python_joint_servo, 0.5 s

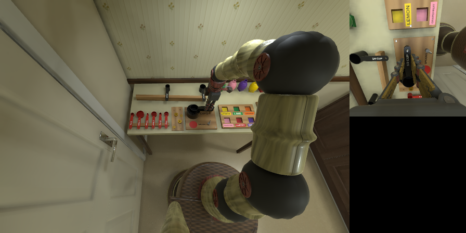R joints -4 9 32 102 0 38 -92, 525 35 109, -1 0 -100, -99 -10 1, 19. Torso joints 255. Camera 40 198 866, 46 4 -89, 10 -100 0
arm.servo_j([-0.070, 0.149, 0.557, 1.779, -0.002, 0.664, -1.600])
arm.gripper.move(0.019)
torso.move(0.255)

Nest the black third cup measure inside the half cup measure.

arm.servo_j([-0.072, 0.173, 0.574, 1.773, -0.004, 0.629, -1.596])
arm.gripper.move(0.032)
